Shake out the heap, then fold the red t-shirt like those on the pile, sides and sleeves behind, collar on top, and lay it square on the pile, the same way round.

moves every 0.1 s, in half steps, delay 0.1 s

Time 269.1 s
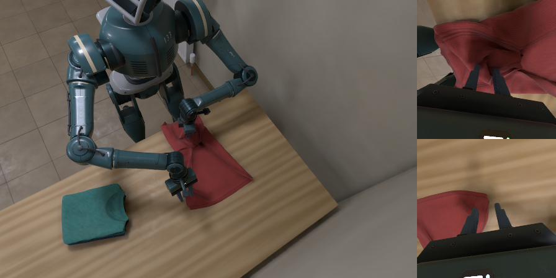C563 R497778321518593467413500450036e414716346 L499793402500600500512500401030e562742443

L468502495
L468500493
L470500492
L474498490
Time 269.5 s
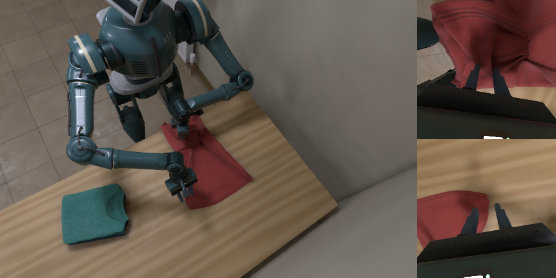C563 R497778321518593467413500450036e414716346 L492793401500600500512500401030e557743438

L477494488500502500500
L476486486500504500500
L479476487500506500500
L488474491500506500500
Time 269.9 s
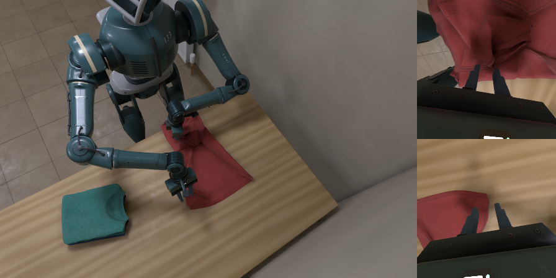C563 R497778321518593467413500450036e414716346 L486792398500600500511500401030e553744434

L495474496500506500500
L503476496500506500500
L506476494500508500500
L512476493500508500500
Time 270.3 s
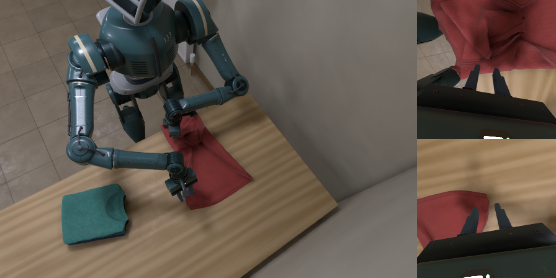C563 R497778321518593467413500450036e414716346 L485786397500600500506500400030e552741430

L517474493501508502500
L521474493501508502500
L523478496500508500500
L523482496
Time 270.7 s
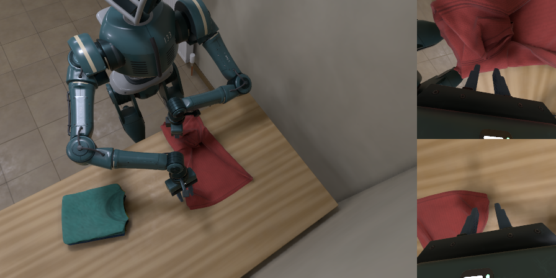C563 R497778321518593467413500450036e414716346 L488781395499600501500501400030e554738430

L519486496500504500500
L511492499
L504496500
hold
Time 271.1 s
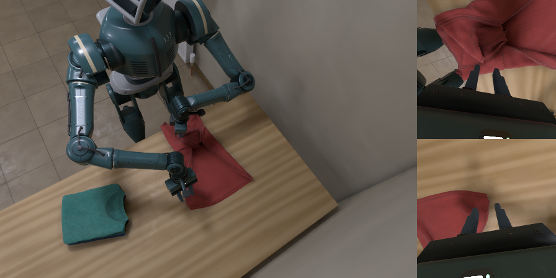C563 R497778321518593467413500450036e414716346 L492778395500600500497500400030e557736431

hold
L510498497499504498506
L524494493498508497500
L537488488499514494500
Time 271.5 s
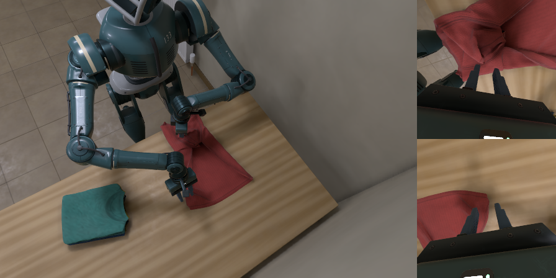C563 R497778321518593467413500450036e414716346 L493777395500600500496500400030e558735431

L548484484499518494500
L560482480498522492500
L567480476497524490500
L570482474497526490500
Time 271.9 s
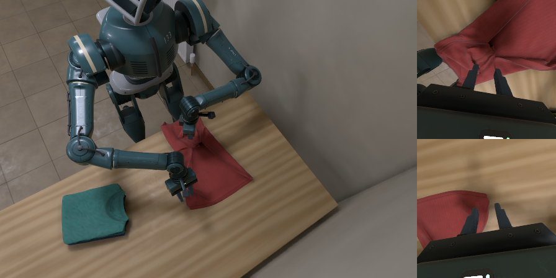C563 R497778321518593467413500450036e414716346 L505774391506600498480499402036e563730433

L570484474497526490500
L570486474497526490500
L570490474497526490500
L571496471497526490500
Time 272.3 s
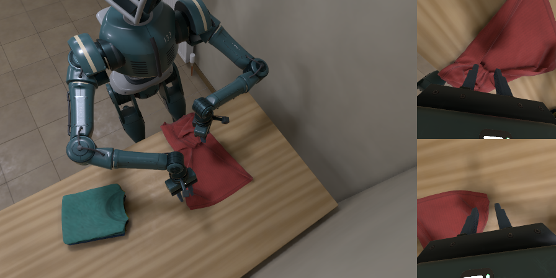C563 R497778321518593467413500450036e414716346 L520771385512599494462499408036e569724437

L570498470494528490500
L571498471494528490500
L571498471492528491500
L570498470492530491500
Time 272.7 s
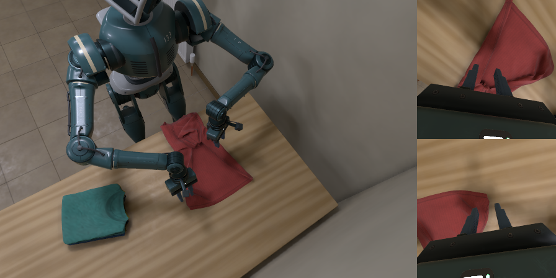C563 R497778321518593467413500450036e414716346 L533770379517598488446499416036e574720442

L569500468493530492500
L568500466493528492500e515482522
L565500465492528491500
L561502461491526492500
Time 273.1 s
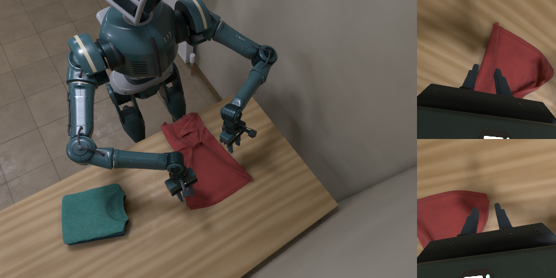C563 R497778321518593467413500450036e414716346 L550770371520596478427499432036e577716447

L555508460493524495500
L549514461493520495500
L540520466494516497500
L531518473496512497500
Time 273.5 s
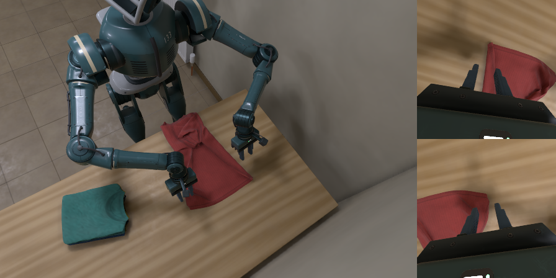C563 R497778321518593467413500450036e414716346 L561772362519593470416500445036e578716449

L521512481496508497500
L508506491
hold
hold
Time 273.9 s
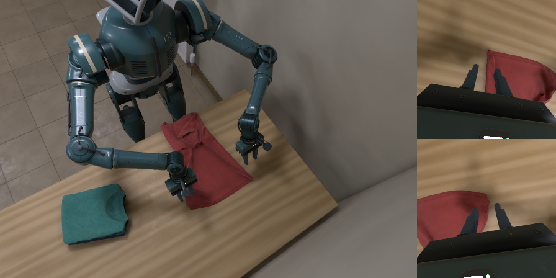C563 R497778321518593467413500450036e414716346 L565775359519593467414500450036e578717448

L498502497503500496490
R502502499 L496504493507500492500
R503506498 L492508486508500486500
R503510496 L491512484513500481500
